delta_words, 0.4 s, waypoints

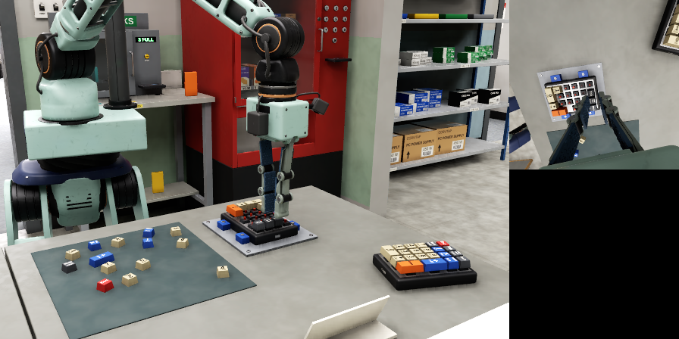R 37 314 857, -1 100 -1, 61 0 -79, 22. Camera 385, 0 28 96, 100 0 0

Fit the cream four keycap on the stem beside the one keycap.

R left 43 up 2 near 64 ccw 32
